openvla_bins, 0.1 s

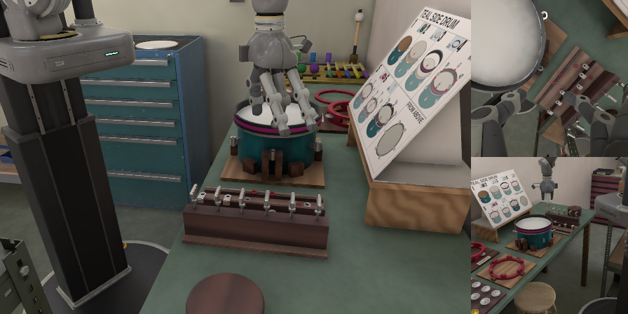R 72 -95 765, 2 89 45, 39 41 -83, 67, tips 0 -54 176, 30 125 157, 0 36 178, -30 124 157. Base. Camera 468, -2 -88 -47

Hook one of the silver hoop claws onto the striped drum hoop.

129 131 126 128 114 121 82 128 131 128 128 128 128 128 128 128 128 128 128 128 128 128
